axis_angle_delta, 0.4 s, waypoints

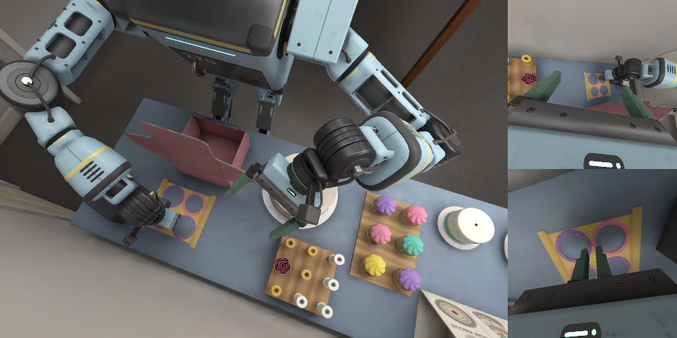R 533 -28 43, 0 0 -100, -1 -100 0, 14. L 473 235 337, 55 -50 -66, -32 -86 39, 110. Base. Camera 545 274 819, -31 -13 -94, -33 94 -2

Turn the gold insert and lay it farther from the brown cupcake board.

right position: 0.1 0.0 -0.6; rotation: -0.30 -0.37 -0.88 0.1; gripper: 2.9
base: 0.0 0.0 0.0
